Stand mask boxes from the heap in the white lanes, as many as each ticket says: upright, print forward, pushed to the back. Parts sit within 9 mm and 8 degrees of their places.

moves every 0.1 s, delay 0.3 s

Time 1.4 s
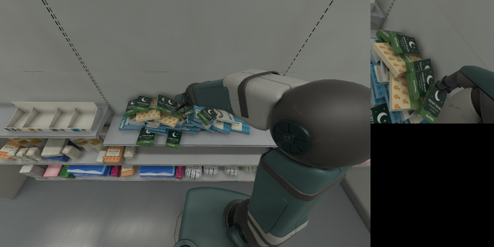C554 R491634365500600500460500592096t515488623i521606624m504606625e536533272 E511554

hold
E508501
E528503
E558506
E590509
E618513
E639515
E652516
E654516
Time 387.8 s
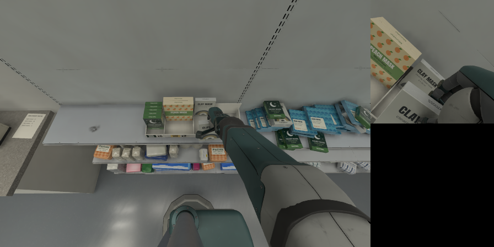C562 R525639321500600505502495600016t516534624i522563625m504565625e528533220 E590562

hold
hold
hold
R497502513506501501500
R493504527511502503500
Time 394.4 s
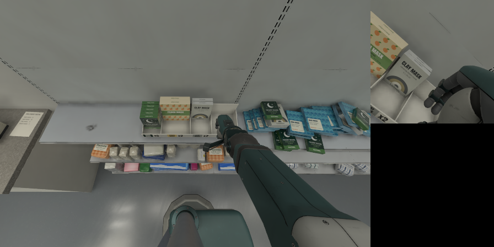C562 R533634310501599510508490599024t515528625i521566625m504567626e530529208 E590562

R499500500 B558501520
B552501517
B543501514
B531500510
B517500505
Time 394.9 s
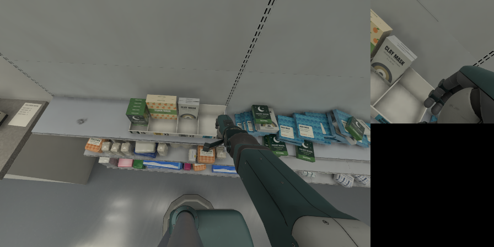C562 R532634310500599510508490599024t515528625i521566625m504567626e530529208 E590562

B507500501
B508500499
B518500497
B529500495
B538500493
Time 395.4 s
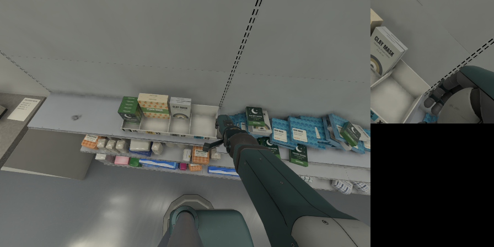C562 R532634310500599510508490599024t515528625i521566625m504567626e528529208 E590562

B546500492
B553500491
B559499489
B563499488
B567499490
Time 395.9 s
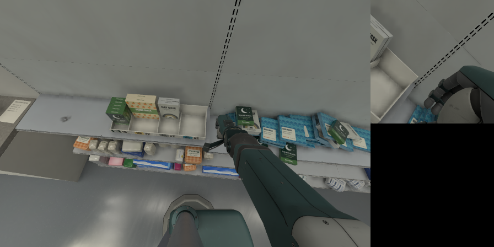C562 R532634310500599510508490599024t515528625i521566625m504567626e528529208 E590562

B568499491
B569499490
B567499490
B565499490
B561500490
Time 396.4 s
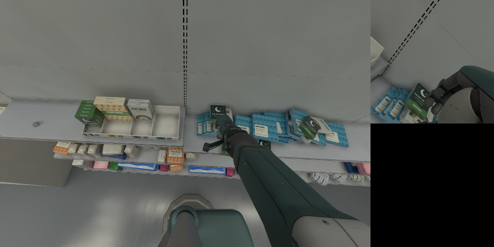C562 R532634310500599510508490599024t515528625i521566625m504567626e528529208 E590562

B555500492
B548500491
B541500492
B532500494
B523500496
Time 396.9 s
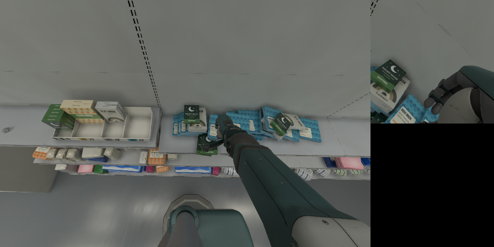C562 R532634310500599510508490599024t515528625i521566625m504567626e530529208 E590562

B513500498
hold
hold
hold
hold
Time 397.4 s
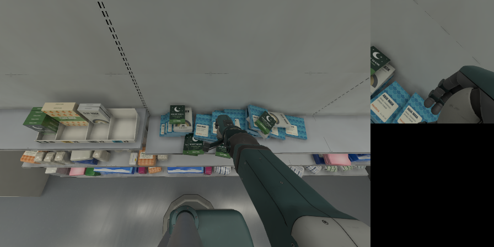C562 R531634310500599510508490599024t515528625i521566625m504567626e528529208 E590562

hold
R503506501500508506500t500495500i500504500m500504500
R505513502500516513500
R509518504500523518500
R512521504501527521500t500499500
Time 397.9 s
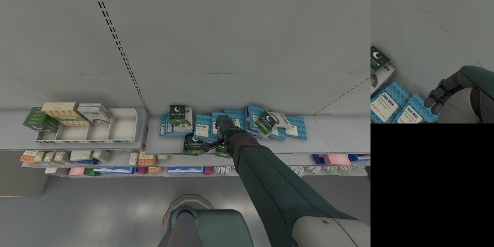C562 R532634310499599510509490599024t515527625i521567625m504567626e528529209 E590562

R512523503501528522500
R512523503501529522500
R512524503502529522500
R512525502502529522500
R512525502502530523500
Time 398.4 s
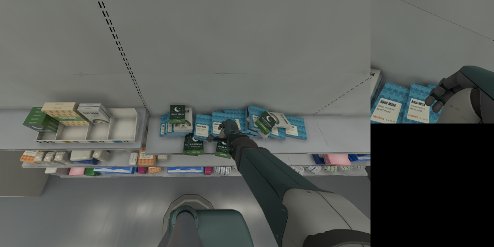C562 R535644312473595517550499587033t515523625i521570625m504571626e530532216 E590562

R511525502502530523500
R510525502502529522500
R511525502503529522500
R511526502503530522500
R510526502502530523500
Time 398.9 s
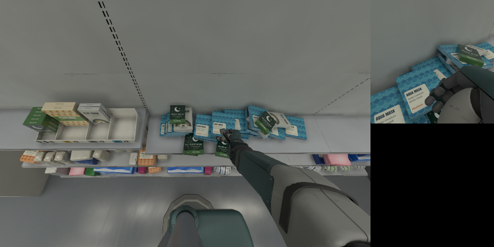C562 R540657315451577541583527549033t515523625i521570625m504571626e534537229 E590562

R509526502502530523500
R508526502502529522500
R508526503503530522500
R508526503503530522500
R508526503502530522500
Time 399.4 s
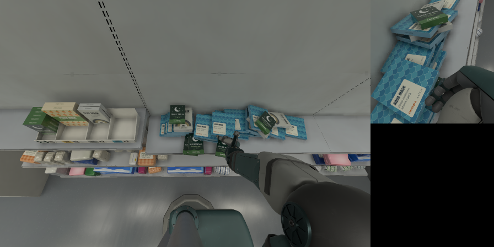C562 R545670318455553572579562504033t515523625i521570625m504571626e537546241 E590562

R508525504502530522500
R507524504502528521500
R506524505501526519500
R505523507501521515500
R504521509501514510500
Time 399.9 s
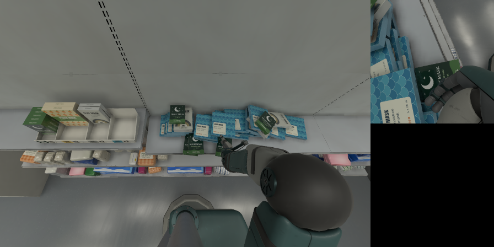C562 R550684320483536592539588473033t515523625i521570625m504571626e538556252 E590562

R503513506500507505500
R501505502
hold
R500499499500500500500
R500499501
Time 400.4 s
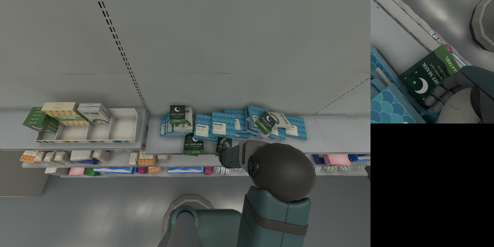C562 R553695324507533594507594467033t515523625i521570625m504571626e539566259 E590562

R501498510
R501497519500499500500
R502498522
R502499520
R501499512
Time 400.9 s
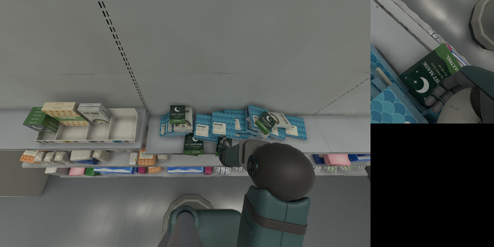C562 R553694327507533594507594467033t515523625i521570625m504571626e539567260 E590562

hold
R500500499
hold
hold
hold
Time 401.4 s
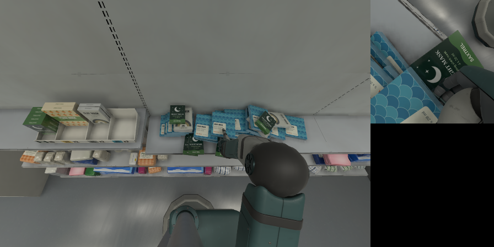C562 R554694334506533594507594467033t515523625i521570625m504571626e539568261 E590562

Rt500506500i500496500m500494500
hold
Rt500506500i500496500m500494500
Rt500505500i500501500m500499500
Rt500505500i500501500
Rt500505500m500500499
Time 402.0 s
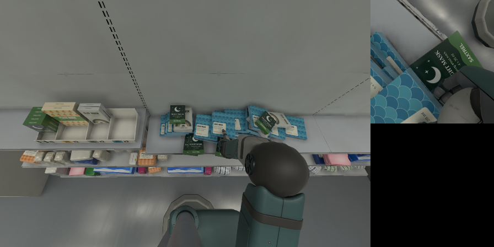C562 R554694334506533594507594466024t515528625i521567625m504566626e539568261 E590562

Rt500505500
Rt500505500
Rt500505498i500496499m500497499
Rt501514495i499490498m501493498
Rt502523490i499484495m501490496
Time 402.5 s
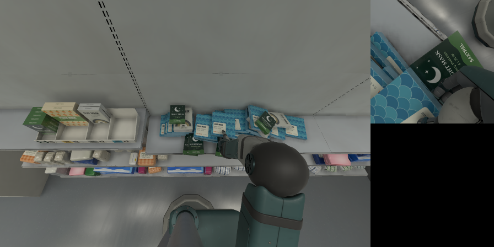C562 R554694334506533594507594467017t515535625i521568625m504566625e539568261 E590562

Rt502524489i499484495m500490496
R500491497m500490496
R500476493t502523490i500484495
R499459489
R499448484
R500442482498495497500
R500441483495488492500
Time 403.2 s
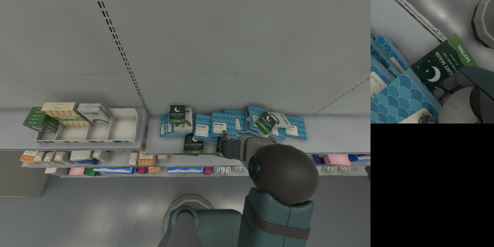C562 R553684331506533594507594466013t516537624i521565625m504564625e538560255 E590562

R500448486493480488500
R500460490491473484500
R501473494490469483500
R502484498489467483500
R502490500489467485500
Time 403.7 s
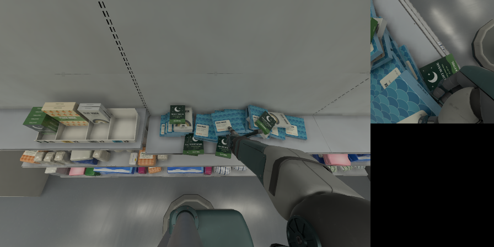C562 R553657323487544589533587462012t515537624i521565625m504564625e536540234 E590562

R502492501489467486500
R501492501490466487500
R500492501490465488500
R500492501490465489500
R500493501490465491500
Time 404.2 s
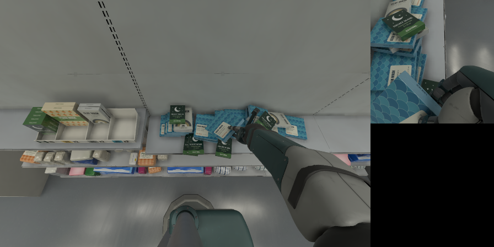C562 R552652321455568559574565481012t515537624i521565625m504564624e537539231 E590562

R499493502491465492500
R498493502491464493500
R497494501491463494500
R497494502492463495500
R497494502492464496500
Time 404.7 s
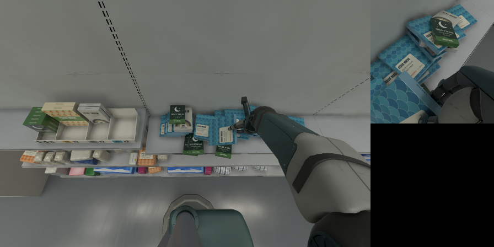C562 R552649320445583509582551524012t515537624i521565625m504564624e539541234 E590562

R496494501492464497500
R495494500493463498500
R495494498493462499500
R495493495493464500500
R494492492493466500500
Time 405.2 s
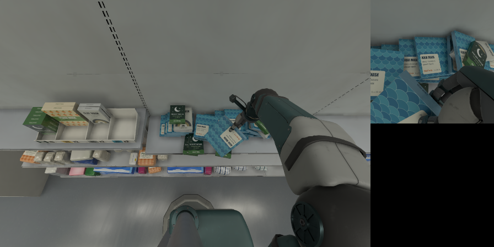C562 R551646319459585466558552562012t515537624i521565625m504564624e540545239 E590562

R495493492495474501500
R497496495498488501500
hold
hold
R501500500499500500500
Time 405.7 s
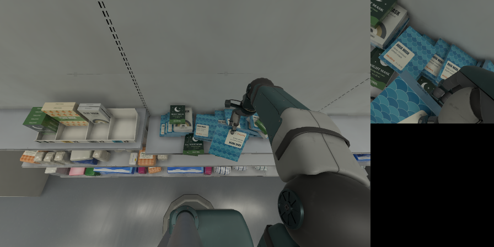C562 R550643315487580441517560578012t515537624i521565625m504564624e538547243 E590562

hold
hold
B499500500
B496500500
B492500500
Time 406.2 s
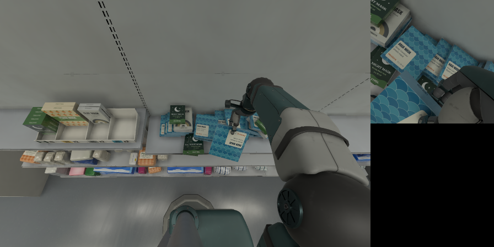C562 R550643315487580441517560578012t515537624i521565625m504564624e538548243 E590562

B487500500
B482500500
B478500501
B474500501
B470500501
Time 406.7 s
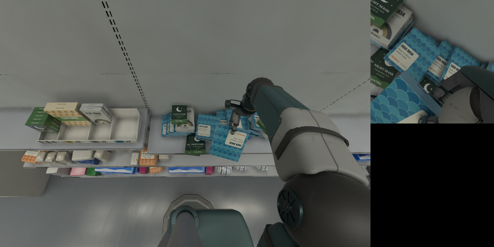C562 R550643315487580441517560578012t515537624i521565625m504564624e538548243 E590562

B465500501
B462500502
B458500502
B454500502
B451500501
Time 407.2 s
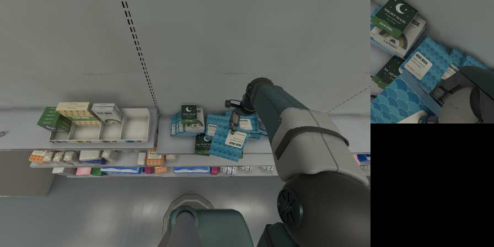C562 R550643315487580441517560578012t515537624i521565625m504564624e538548243 E590562

B448500501
Rt503523490m500492498 B444500501
B441500502
B439500502
B436500502
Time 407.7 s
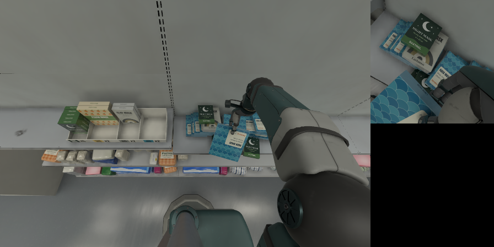C562 R550643315487580441517560578012t516537624i521565625m504564625e541548243 E590562

B434500502
B432500502
B430500502
B429500502
B428500502
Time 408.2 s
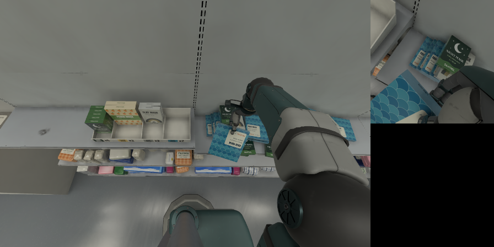C562 R550643315487580441517560578012t516537624i521565625m504564625e542548243 E590562

B426500502
B425500502
B424500502
B425500502
B425500502
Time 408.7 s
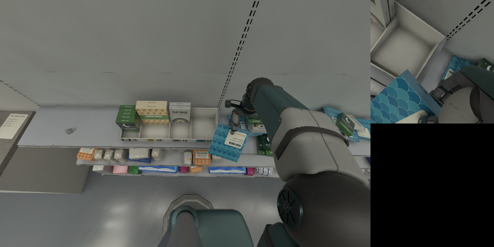C562 R550643315487580441517560578012t516537624i521565625m504564625e538548243 E590562

B425499502
B426499502
B427500501
B428500500
B429500501
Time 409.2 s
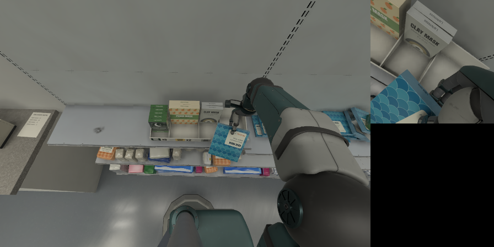C562 R550643315487580441517560578012t516537624i521565625m504564625e542548243 E590562

B431500502
B432500502
B434500502
B436500502
B440500502
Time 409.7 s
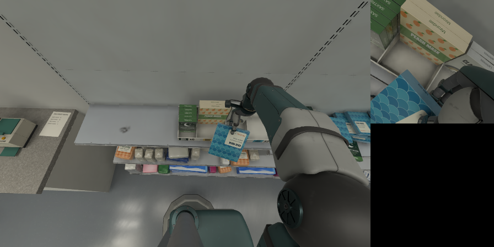C562 R550643315487580441517560578012t516537624i521565625m504564625e539548243 E590562

B442500502
B445500501
B448500501
B452500501
B455500501
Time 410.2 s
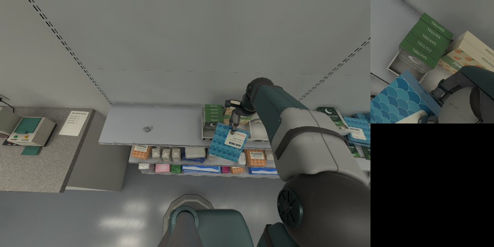C562 R550643315487580441517560578012t516537624i521565625m504564625e539548243 E590562

B459500501
B463500501
B466500501
B471500501
B475500501
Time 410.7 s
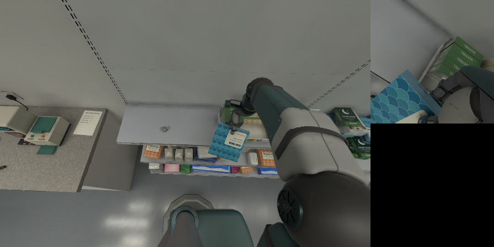C562 R550643315487580441517560578012t516537624i521565625m504564625e539548243 E590562

B479500501
B483500500
Rt502522491m501491497 B488500500
B493500500
B497500500
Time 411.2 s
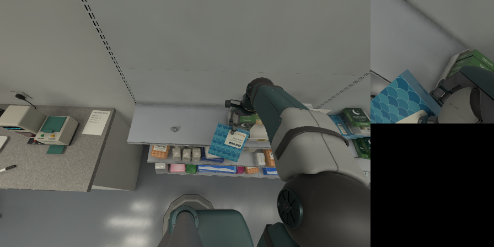C562 R550643315487580441517560578012t516537624i521565625m504564625e539548243 E590562

hold
hold
hold
hold
R490509507499497500500
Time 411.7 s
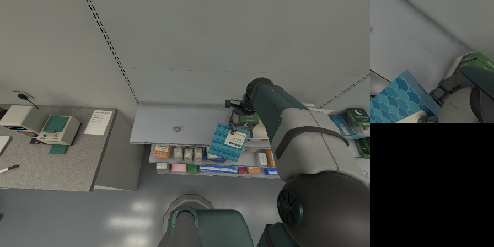C562 R550643315487580441517560578013t516537624i522564625m504564625e538548243 E590562

R480520514499493500500t501519492i499488496m500493497
R471529521499490500500t501517494i499490497m500494498
R466533524498488500500t501516494
R464537525498488500500t501515494i499491497m500495498
R467539526499489500500
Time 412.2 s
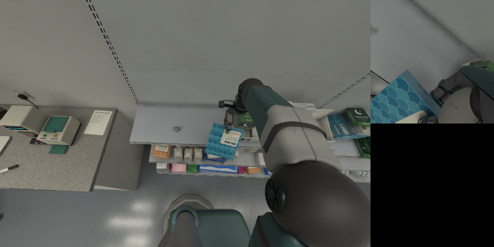C562 R544649319491579440511561578013t516536624i521564625m504564625e537551247 E590562

R479542527500493500500t501515495i500492498
R490545527500497500500m500496499
R498541525
R500536521
R500529515t501513496m501494498
